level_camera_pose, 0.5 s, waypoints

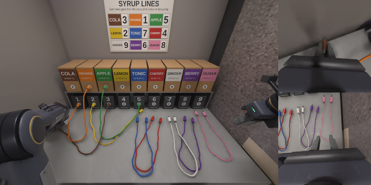R 387 296 279, 0 91 42, 100 0 0, 30. L -503 498 434, -58 77 27, 43 0 90, 17. Base. Head 0 31. Camera 514, 0 52 86, 100 0 0
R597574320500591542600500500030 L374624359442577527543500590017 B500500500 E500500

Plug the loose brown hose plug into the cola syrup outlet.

L380619356442577527543500590000 E500501
